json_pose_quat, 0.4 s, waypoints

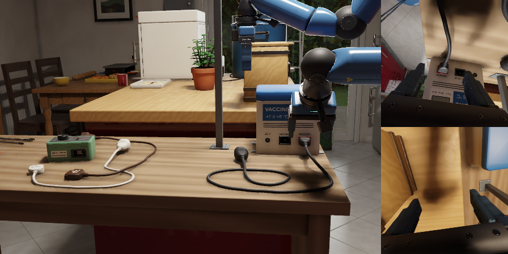R 555 -344 226, 0 0 -100, 0 100 0, 94. L 405 -12 88, -3 -64 -77, 100 -5 1, 74. Camera 571 1019 332, 12 -97 -22, -99 -12 -3
{"right": {"position": [0.555, -0.344, 0.226], "rotation": [0.000, 0.000, -1.000, 0.001], "gripper": 0.094}, "left": {"position": [0.405, -0.012, 0.088], "rotation": [0.237, 0.682, 0.647, -0.245], "gripper": 0.074}}

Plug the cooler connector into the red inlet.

{"right": {"position": [0.555, -0.345, 0.226], "rotation": [0.000, 0.000, -1.000, 0.000]}, "left": {"position": [0.406, 0.003, 0.116], "rotation": [0.235, 0.681, 0.648, -0.246], "gripper": 0.080}}
